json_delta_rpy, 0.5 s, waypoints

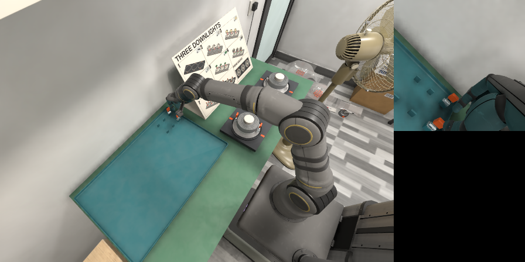R 607 -11 86, 0 0 -100, 100 -4 0, 7, tips 13 25 104, 13 54 105, 6 36 62. Base. Camera 238 287 688, 34 -38 -86, -80 -60 -5

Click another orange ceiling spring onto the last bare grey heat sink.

{"arm": {"position": {"x": 0.2, "y": -1.3, "z": -27.4}, "rotation": {"roll": 0.0, "pitch": 0.0, "yaw": 0.9}, "thumb": {"thumb_x": 0.0, "thumb_y": -0.4, "thumb_z": 0.0}, "index": {"index_x": -0.1, "index_y": -0.1, "index_z": 0.0}, "middle": {"middle_x": -0.1, "middle_y": 0.0, "middle_z": -0.5}}, "base": {"forward": 0.0, "left": -0.2, "turn_left": 0.0}}
